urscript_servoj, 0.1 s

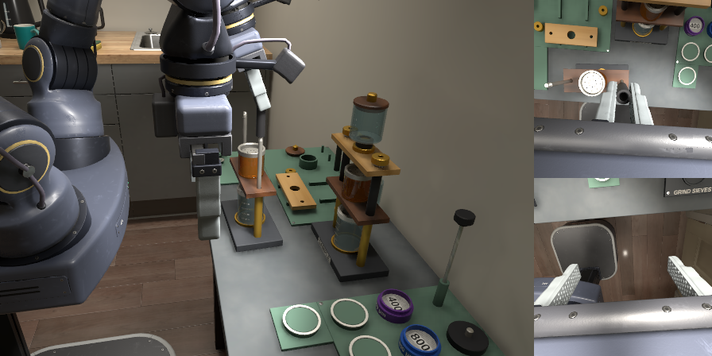R joints -46 -13 -48 118 -31 73 9, 303 -322 272, 0 0 -100, 0 -100 0, 110. L joints -43 31 6 96 -37 60 64, 425 -58 294, 35 0 -94, -2 -100 0, 15. Torso joints 531. Base. Camera 276 -710 503, 22 86 -47, 97 -22 4
servoj([-0.8061, -0.2286, -0.8363, 2.0585, -0.5454, 1.2785, 0.1542]) # right
rq_move(0) # right
servoj([-0.7581, 0.5343, 0.1008, 1.6687, -0.6417, 1.0473, 1.1240]) # left
rq_move(220) # left
set_torso([0.531])
set_base([0.000, 0.000, 0.0000])

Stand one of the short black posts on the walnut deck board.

servoj([-0.7568, 0.5384, 0.0978, 1.6784, -0.6465, 1.0331, 1.1304]) # left
rq_move(255) # left
set_base([0.000, 0.000, 0.0004])
